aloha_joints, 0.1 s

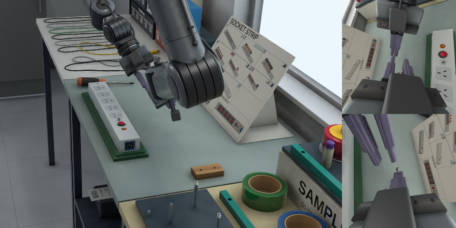R joints 16 37 -91 108 13 -31 -13, 249 39 104, 38 63 -68, 88 -2 47, 2. L joints -4 58 -72 121 7 -20 -22, 213 86 136, 37 -64 -67, -87 1 -49, 24. Torso joints 639. Base. Camera -280 -1317 786, 33 83 -44, 94 -34 5
[-0.065, 1.008, -1.250, 2.116, 0.119, -0.342, -0.376, 0.25, 0.277, 0.641, -1.582, 1.885, 0.219, -0.539, -0.231, 0.02, 0.639, 0.000, 0.000, 0.000]

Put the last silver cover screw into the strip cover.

[-0.031, 0.948, -1.239, 2.050, 0.087, -0.325, -0.362, 0.25, 0.267, 0.634, -1.600, 1.883, 0.266, -0.515, -0.292, 0.00, 0.639, 0.000, 0.000, 0.000]
